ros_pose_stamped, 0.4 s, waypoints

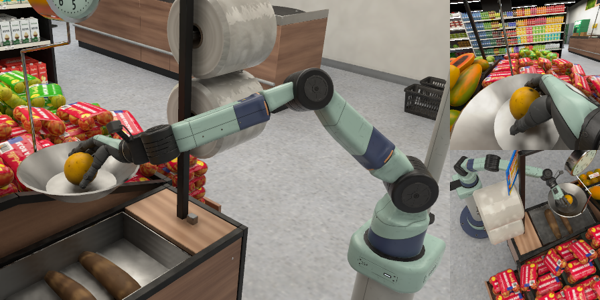R 627 -588 412, 60 -42 -68, -36 -90 25, 94, tips 15 -8 124, 21 100 126, 4 101 126, -13 101 122, -27 97 106. Camera 1157 315 957, -69 -58 -43, -66 75 6
pose: {position: {x: 0.6271, y: -0.5883, z: 0.4123}, orientation: {x: 0.908, y: -0.125, z: 0.354, w: 0.185}}
gripper: {position: 0.0940}
thumb: {thumb_x: 0.0147, thumb_y: -0.0081, thumb_z: 0.1243}
index: {index_x: 0.0207, index_y: 0.1005, index_z: 0.1258}
middle: {middle_x: 0.0040, middle_y: 0.1012, middle_z: 0.1256}
ring: {ring_x: -0.0126, ring_y: 0.1006, ring_z: 0.1219}
little: {little_x: -0.0267, little_y: 0.0973, little_z: 0.1059}

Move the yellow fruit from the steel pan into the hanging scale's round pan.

pose: {position: {x: 0.6143, y: -0.5794, z: 0.4312}, orientation: {x: 0.908, y: -0.125, z: 0.354, w: 0.185}}
gripper: {position: 0.0960}
thumb: {thumb_x: 0.0147, thumb_y: -0.0122, thumb_z: 0.1234}
index: {index_x: 0.0207, index_y: 0.1057, index_z: 0.1247}
middle: {middle_x: 0.0040, middle_y: 0.1059, middle_z: 0.1257}
ring: {ring_x: -0.0125, ring_y: 0.1060, ring_z: 0.1219}
little: {little_x: -0.0277, little_y: 0.1043, little_z: 0.1019}
